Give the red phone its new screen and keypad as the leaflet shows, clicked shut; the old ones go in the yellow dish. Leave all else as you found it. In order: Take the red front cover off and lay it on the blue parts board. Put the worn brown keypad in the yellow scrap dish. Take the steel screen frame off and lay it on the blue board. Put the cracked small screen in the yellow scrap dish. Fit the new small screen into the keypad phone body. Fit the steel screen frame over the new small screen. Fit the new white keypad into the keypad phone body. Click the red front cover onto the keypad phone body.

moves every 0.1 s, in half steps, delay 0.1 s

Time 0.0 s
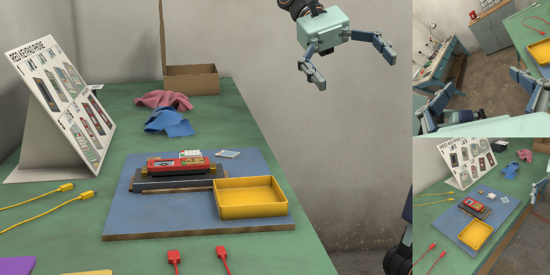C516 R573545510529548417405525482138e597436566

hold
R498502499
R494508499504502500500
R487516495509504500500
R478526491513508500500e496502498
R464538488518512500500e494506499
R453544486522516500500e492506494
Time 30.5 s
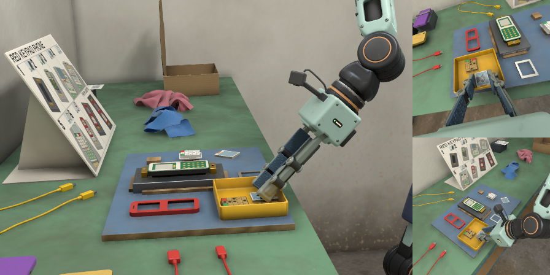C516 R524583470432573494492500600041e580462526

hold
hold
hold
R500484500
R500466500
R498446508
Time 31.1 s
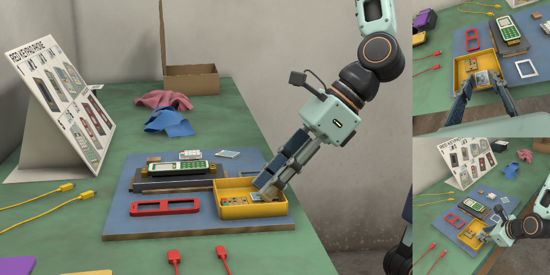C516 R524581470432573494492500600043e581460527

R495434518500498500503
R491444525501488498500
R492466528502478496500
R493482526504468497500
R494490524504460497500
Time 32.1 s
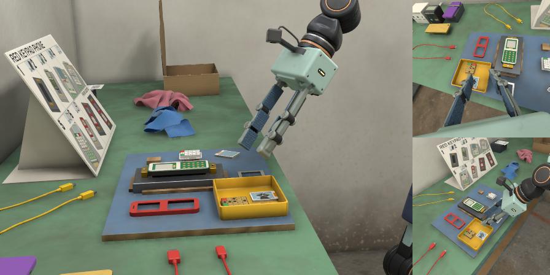C516 R520567482446577466445498583046e587445555

R492500537504458497500
R491502538505458496500
R490500536503460495500
R492502537502460496500
R493502539502460496500
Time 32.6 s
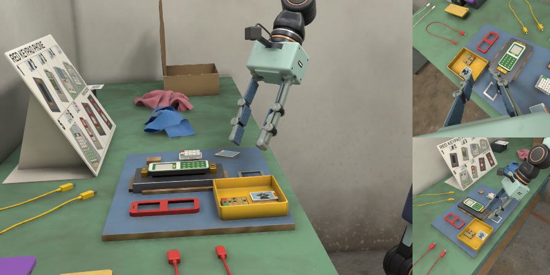C516 R518567492465580451417498556046e586448569

R491500538502458496500
R492500537503460495500
R494500537504460497500
R494500537504460500500
R493500539504460500500
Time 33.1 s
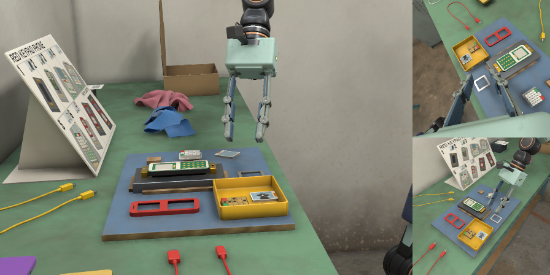C516 R516567503488582444402499520046e583455576

R492502537504460500500
R491502538504458500500
R492500537504460500500
R492500537504460502500
R494500537504460502500
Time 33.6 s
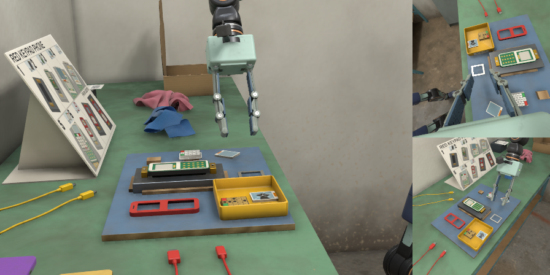C516 R514567513509584446402498481046e577464577

R494502537506458501500
R492500537506458501500
R492500537504460500500
R491500538504460502500
R492502537504460502500
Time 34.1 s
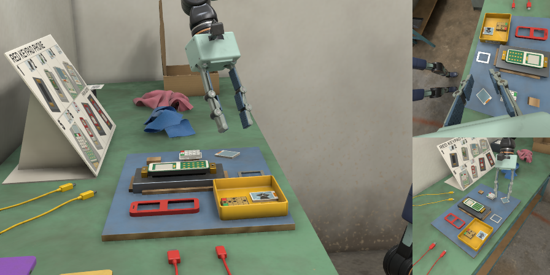C516 R511567524527586456416498445046e571475573

R492500537506458501500
R494502533506458501500
R495508527504462500500
R496524525504472500500
R495540522504482502500
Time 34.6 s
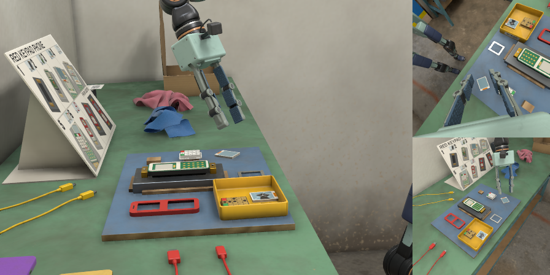C516 R509568532539588472442499419046e567488564

R497550514
R498550504500498500500
R498540499
R500526500
R500512500
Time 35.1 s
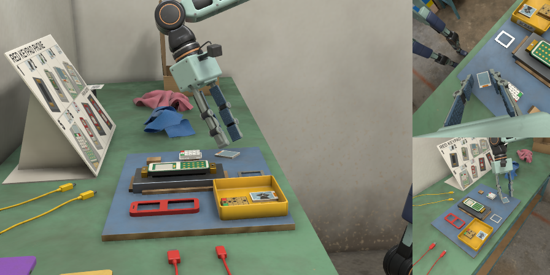C516 R509580535540588475446500416046e565496563

hold
hold
hold
hold
R496506498
R496512495
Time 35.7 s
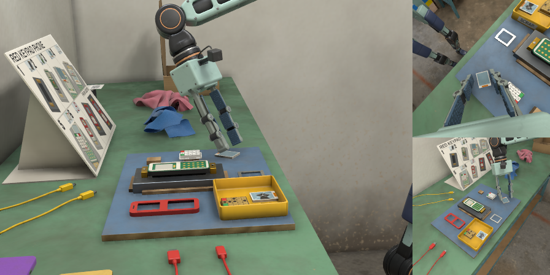C516 R509581535540588475446500416046e565497562

R497516496
R498514499
hold
hold
hold
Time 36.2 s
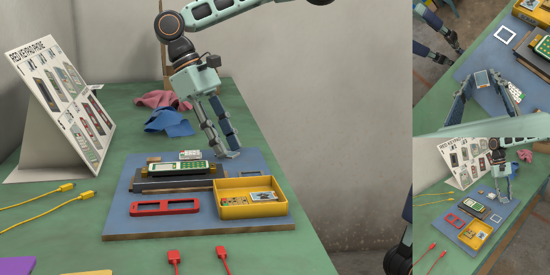C516 R508584534540588475446500416046e565500561

R500500500500500500479
hold
hold
hold
hold
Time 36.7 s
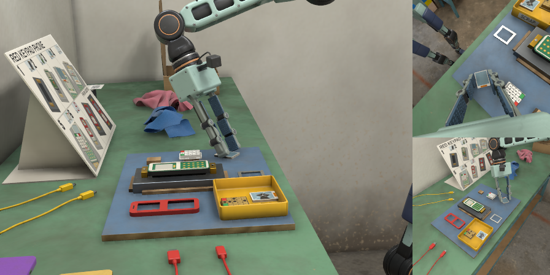C516 R508584534540588475446500416035e565500561

hold
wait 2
R500486500
R498470499
R498446499
R497434496
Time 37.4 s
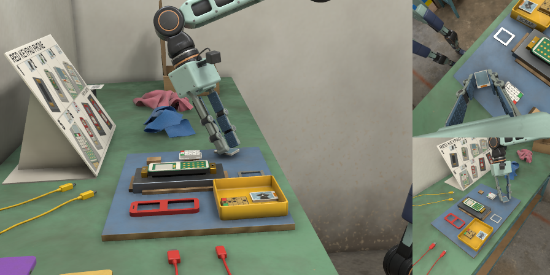C516 R508580534540588475446500416035e565496561

R492442489500510500500
R489466483500522500500e502480513
R489484483500530500500
R488492485500536500500
R488494485500538500500
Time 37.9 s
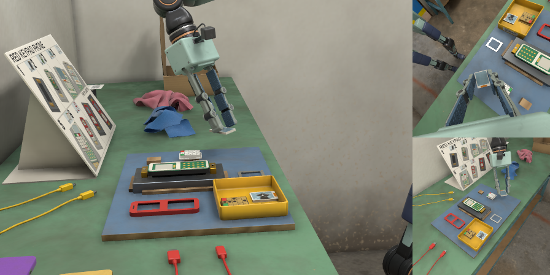C516 R505569531535588469433500426035e567488565

R486498484497538501500
R484500483499538502500
R483500480499538502500
R484498478500538500500
R483498480500538500500
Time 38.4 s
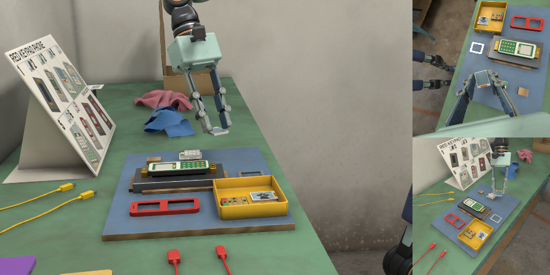C516 R502568526522588458411500454035e569480570

R483498480499538502500
R485500481499536502500
R485500481499536502500
R483500480500538500500e511474506
R483500480500538500500
